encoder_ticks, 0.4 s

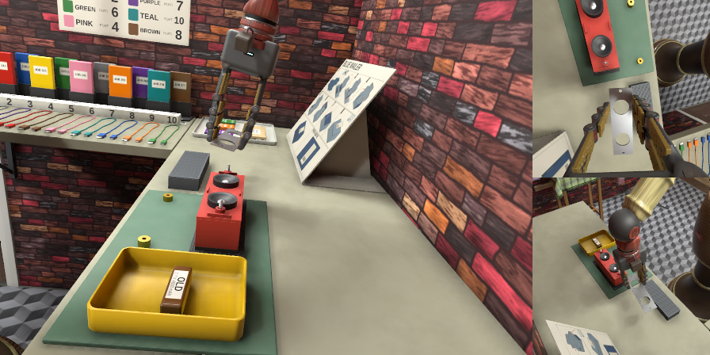R joints -26 38 23 70 0 59 -76, 614 289 114, -16 -8 -98, -96 -21 17, 44. Torso joints 251. Camera 884 -328 286, -27 90 -35, 94 33 12
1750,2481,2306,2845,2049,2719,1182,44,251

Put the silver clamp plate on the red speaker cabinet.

1835,2397,2350,2923,2050,2571,998,33,251
